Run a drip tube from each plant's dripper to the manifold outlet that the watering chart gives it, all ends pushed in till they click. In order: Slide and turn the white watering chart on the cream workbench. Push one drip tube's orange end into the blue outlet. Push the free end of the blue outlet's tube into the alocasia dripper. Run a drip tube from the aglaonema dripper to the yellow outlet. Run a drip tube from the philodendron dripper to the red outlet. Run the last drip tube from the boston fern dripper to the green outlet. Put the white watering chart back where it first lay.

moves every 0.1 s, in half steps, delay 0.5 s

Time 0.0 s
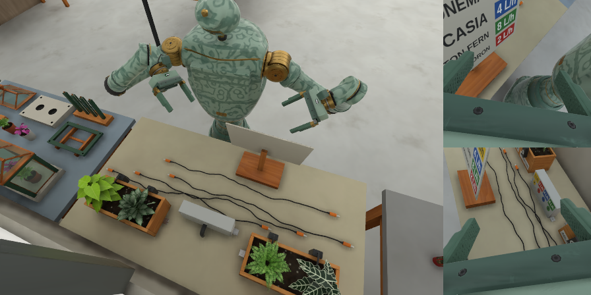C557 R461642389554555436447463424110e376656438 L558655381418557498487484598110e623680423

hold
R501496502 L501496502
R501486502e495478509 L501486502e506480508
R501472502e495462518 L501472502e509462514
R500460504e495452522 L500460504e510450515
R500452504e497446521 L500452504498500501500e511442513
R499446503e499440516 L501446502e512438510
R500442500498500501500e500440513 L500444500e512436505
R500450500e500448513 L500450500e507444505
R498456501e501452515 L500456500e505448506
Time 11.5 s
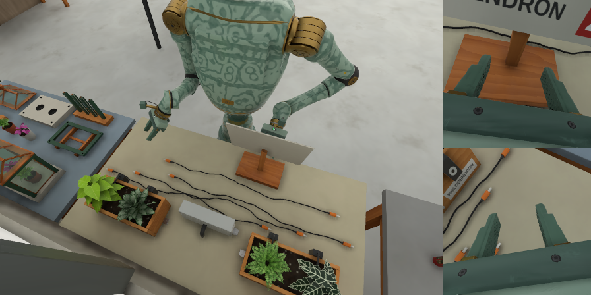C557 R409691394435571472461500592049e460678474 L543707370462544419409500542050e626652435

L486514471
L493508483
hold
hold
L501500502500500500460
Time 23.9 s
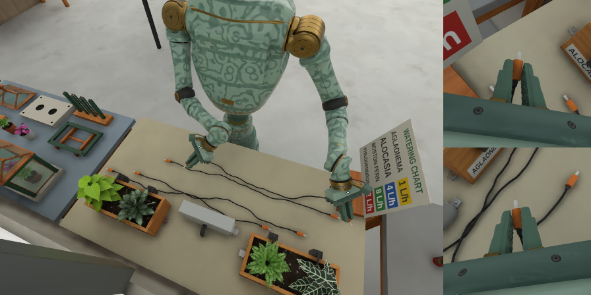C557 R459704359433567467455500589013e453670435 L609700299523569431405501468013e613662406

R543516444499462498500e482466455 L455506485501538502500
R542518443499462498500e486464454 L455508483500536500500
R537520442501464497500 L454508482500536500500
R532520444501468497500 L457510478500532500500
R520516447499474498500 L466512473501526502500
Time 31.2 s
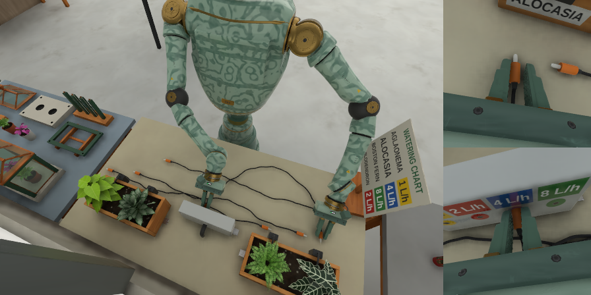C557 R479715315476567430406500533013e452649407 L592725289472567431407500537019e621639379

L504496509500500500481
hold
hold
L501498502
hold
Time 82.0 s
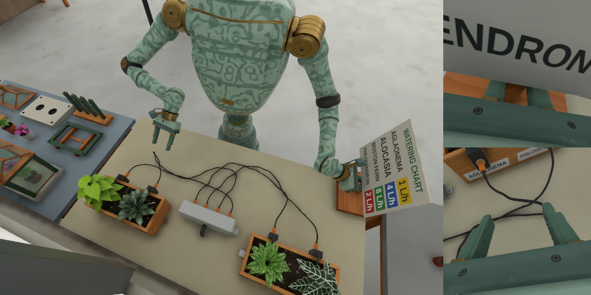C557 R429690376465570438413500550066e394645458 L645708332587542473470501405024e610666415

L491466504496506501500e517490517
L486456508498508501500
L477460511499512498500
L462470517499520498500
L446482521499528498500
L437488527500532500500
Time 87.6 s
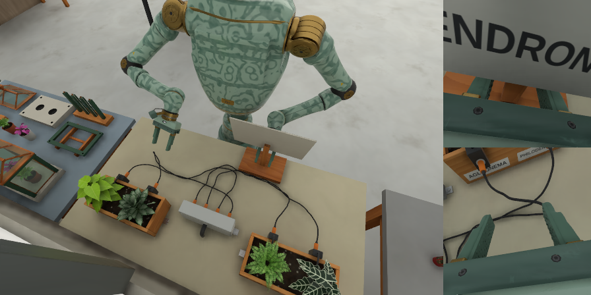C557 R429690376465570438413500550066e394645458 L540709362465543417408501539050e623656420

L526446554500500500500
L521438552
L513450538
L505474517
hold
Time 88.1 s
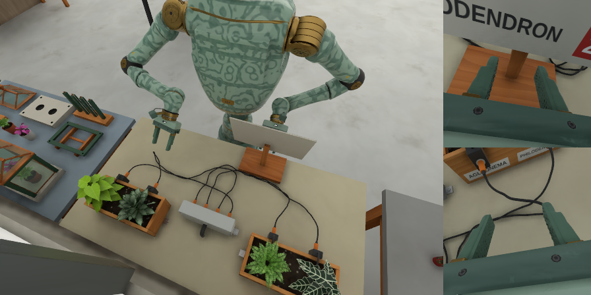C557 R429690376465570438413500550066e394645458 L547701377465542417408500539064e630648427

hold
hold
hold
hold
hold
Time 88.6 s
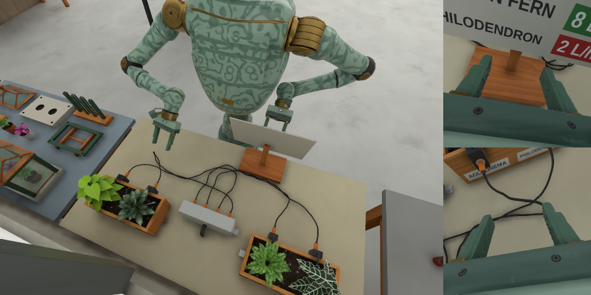C557 R429690376465570438413500550066e394645458 L550689386465543417408500539066e636638430

hold
hold
hold
hold
hold
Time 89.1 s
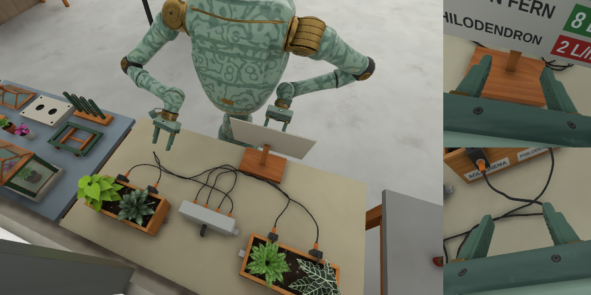C557 R429690376465570438413500550066e394645458 L550689386465543417408500539066e636639430

hold
hold
hold
hold
hold
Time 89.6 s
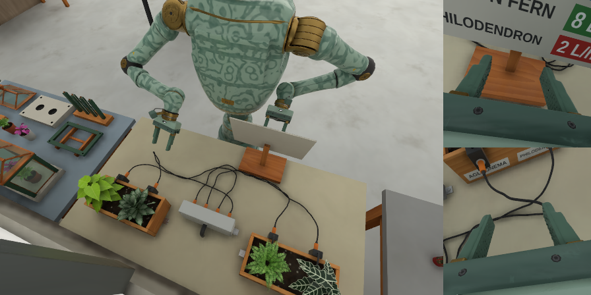C557 R429690376465570438413500550066e394645458 L550690386465543417408500539066e636639430

done
